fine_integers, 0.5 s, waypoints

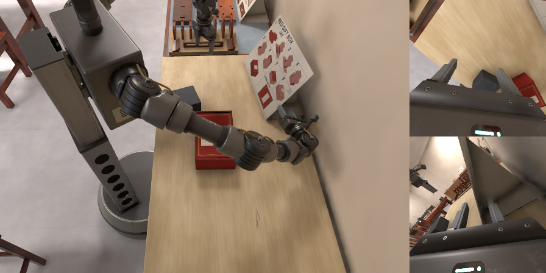R 642 -365 100, 35 93 -11, 80 -36 -49, 42. L 508 66 209, -1 0 -100, 10 -100 0, 90. Base. Camera -84 -846 1028, 31 48 -82, 84 -55 0
64173,-36546,10021,-16883,-6147,-10512,4242,50770,6628,20908,-31376,-1520,85,9017,0,0,0

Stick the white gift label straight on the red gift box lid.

65601,-32501,9538,-16896,-6146,-10516,3043,50775,6644,20905,-31378,-1520,85,9017,8,0,4
